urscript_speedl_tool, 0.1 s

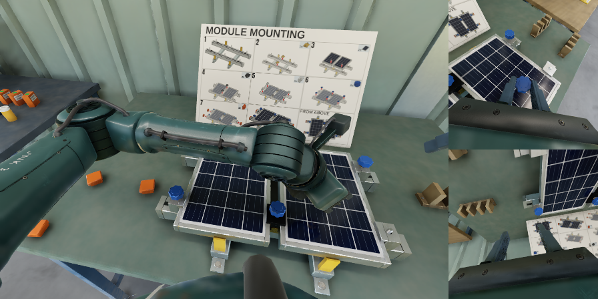R 407 247 270, 8 86 50, -99 2 13, 60. L 211 330 244, 68 69 24, 32 1 -95, 30. Base. Head 8 43. Camera 508, 0 68 73, 100 0 0

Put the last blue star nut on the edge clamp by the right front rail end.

speedl(in_tool([0.000, 0.000, 0.000, 0.00, 0.00, 0.00]), a=5) # right
rq_move(117) # right
speedl(in_tool([0.092, 0.173, 0.173, -0.21, 0.06, 0.23]), a=5) # left
rq_move(255) # left
set_base([0.000, 0.000, 0.00])
set_head([0.00, 0.00])
